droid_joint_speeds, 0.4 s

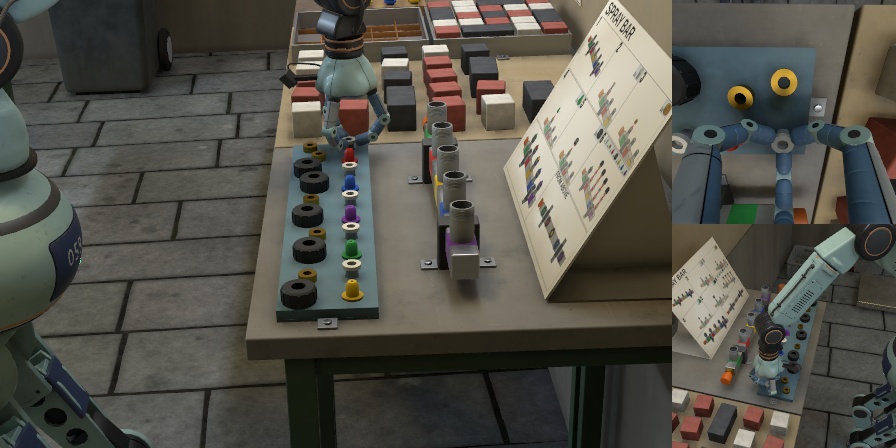R joints -29 40 93 -6 39 -27, 461 263 23, 1 1 -100, 51 86 1, 19, tips 0 -19 132, 14 8 132, -15 8 132. Torso joints 282. Base. Camera 447 -1407 647, -1 91 -41, 100 -1 -4

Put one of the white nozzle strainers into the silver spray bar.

[0.00, -0.08, 0.01, 0.01, 0.07, -0.01, 0.98, 0.000, 0.000, 0.000, -0.003, -0.003, -0.002, 0.003, -0.001, -0.002, 0.000, 0.000, 0.000, 0.000]
